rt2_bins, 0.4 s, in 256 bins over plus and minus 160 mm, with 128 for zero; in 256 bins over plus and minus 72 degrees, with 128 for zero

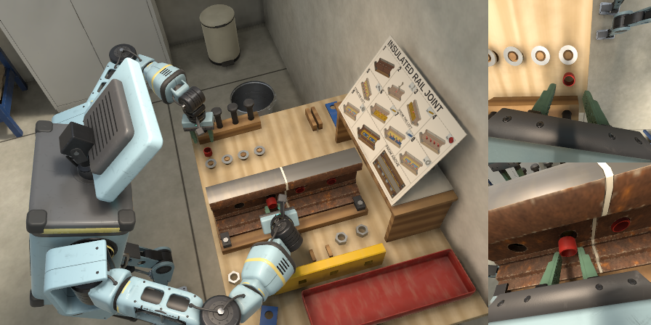R 570 -47 101, 0 81 -58, 100 0 0, 31. L 399 329 96, 0 -1 -100, -97 24 0, 52. Base. Camera 452 -762 1316, 5 61 -79, 97 -23 -12

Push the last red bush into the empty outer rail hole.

0 131 138 127 128 128 128 214 131 128 86 129 128 128 135 128 128 128
